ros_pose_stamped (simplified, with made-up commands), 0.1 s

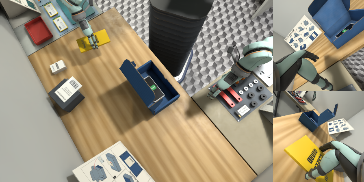R 430 -333 110, 1 0 -100, 68 73 1, 76, tips 13 -3 105, 17 86 105, 3 86 105. L 463 298 133, 0 0 -100, -94 35 0, 80, tips 13 7 104, 18 -86 105, 4 -86 105. Base. Camera 809 114 841, -27 -17 -95, -40 92 -5
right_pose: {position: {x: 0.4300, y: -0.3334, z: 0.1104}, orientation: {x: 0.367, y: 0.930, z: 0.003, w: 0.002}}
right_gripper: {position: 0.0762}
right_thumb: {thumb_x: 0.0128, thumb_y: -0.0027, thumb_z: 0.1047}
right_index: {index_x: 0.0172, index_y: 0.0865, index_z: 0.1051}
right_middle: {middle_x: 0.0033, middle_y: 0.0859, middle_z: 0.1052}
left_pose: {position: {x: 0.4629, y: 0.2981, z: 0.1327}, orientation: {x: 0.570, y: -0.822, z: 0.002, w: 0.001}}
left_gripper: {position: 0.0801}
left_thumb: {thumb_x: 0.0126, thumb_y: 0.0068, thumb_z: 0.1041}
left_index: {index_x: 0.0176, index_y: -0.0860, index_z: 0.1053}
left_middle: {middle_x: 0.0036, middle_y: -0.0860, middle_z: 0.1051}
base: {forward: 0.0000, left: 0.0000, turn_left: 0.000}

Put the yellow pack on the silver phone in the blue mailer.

right_pose: {position: {x: 0.4279, y: -0.2943, z: 0.1209}, orientation: {x: 0.443, y: 0.896, z: 0.005, w: 0.003}}
right_gripper: {position: 0.0617}
right_thumb: {thumb_x: 0.0133, thumb_y: 0.0198, thumb_z: 0.1054}
right_index: {index_x: 0.0167, index_y: 0.0726, index_z: 0.1079}
right_middle: {middle_x: 0.0035, middle_y: 0.0773, middle_z: 0.1058}
left_pose: {position: {x: 0.4634, y: 0.2984, z: 0.1323}, orientation: {x: 0.570, y: -0.822, z: 0.003, w: 0.001}}
left_gripper: {position: 0.0806}
left_thumb: {thumb_x: 0.0126, thumb_y: 0.0074, thumb_z: 0.1043}
left_index: {index_x: 0.0176, index_y: -0.0860, index_z: 0.1055}
left_middle: {middle_x: 0.0036, middle_y: -0.0861, middle_z: 0.1051}
base: {forward: -0.0001, left: -0.0002, turn_left: -0.001}
